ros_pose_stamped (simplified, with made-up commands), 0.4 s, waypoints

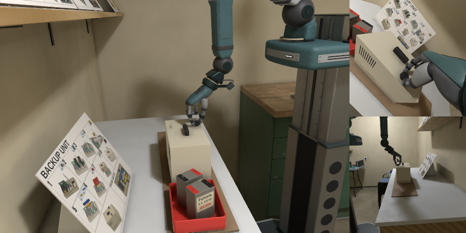R 482 30 188, 0 0 -100, 100 4 0, 7, tips 9 33 125, 22 64 126, 7 45 69. Camera 785 1007 587, -20 -92 -35, -97 23 -5
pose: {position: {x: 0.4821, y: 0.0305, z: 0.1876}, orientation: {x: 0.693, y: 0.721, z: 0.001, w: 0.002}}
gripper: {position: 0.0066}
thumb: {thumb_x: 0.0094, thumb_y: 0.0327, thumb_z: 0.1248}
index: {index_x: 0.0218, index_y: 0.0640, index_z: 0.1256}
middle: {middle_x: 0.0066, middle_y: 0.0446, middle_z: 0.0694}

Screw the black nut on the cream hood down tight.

pose: {position: {x: 0.4817, y: 0.0306, z: 0.1876}, orientation: {x: 0.693, y: 0.721, z: 0.000, w: 0.002}}
gripper: {position: 0.0000}
thumb: {thumb_x: 0.0175, thumb_y: 0.0305, thumb_z: 0.1239}
index: {index_x: 0.0151, index_y: 0.0659, index_z: 0.1254}
middle: {middle_x: 0.0066, middle_y: 0.0446, middle_z: 0.0686}
